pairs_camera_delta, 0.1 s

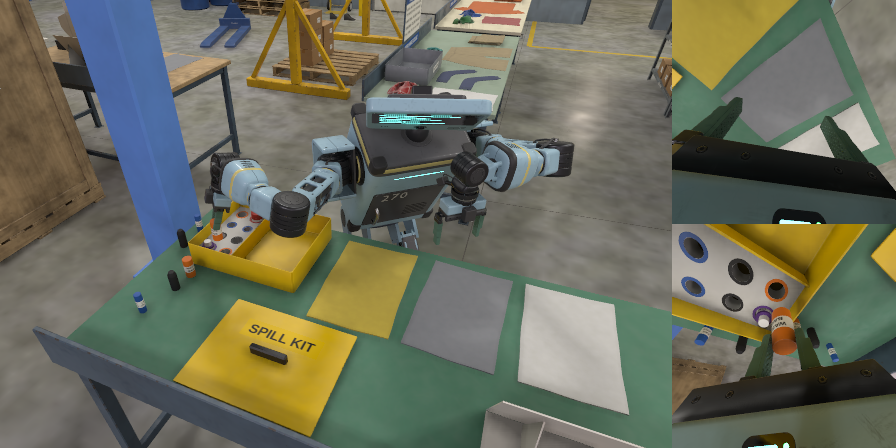R -383 -4 1402, -28 83 49, 34 56 -76, 31. L 333 32 1216, 1 81 59, 96 -18 23, 110. Base. Camera 996, -1 -81 -59

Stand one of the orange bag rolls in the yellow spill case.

R: position x=+11 y=+19 z=+21 rotation rx=+0.3 ry=+0.2 rz=-0.2 grip=-6 | L: position x=+0 y=+0 z=+0 | base forward=+0 left=+0 turn_left=+0.0
